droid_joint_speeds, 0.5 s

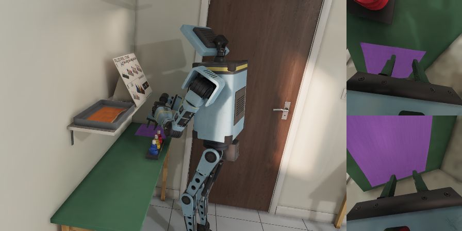R joints 35 6 -23 81 6 -87 84, 539 -180 93, 35 -6 -94, 84 47 28, 44. L joints 31 -2 -40 86 7 -84 -24, 467 -5 90, 36 -14 -92, 86 44 27, 45. Torso joints 519. Base. Camera -476 1475 804, 43 -84 -33, -87 -48 9

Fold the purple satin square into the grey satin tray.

[0.32, -0.12, 0.01, -0.83, -0.08, 0.08, 0.05, 0.60, 0.24, -0.19, 0.12, -0.77, 0.37, 0.24, -0.29, 0.59, 0.000, 0.000, 0.000, 0.000]
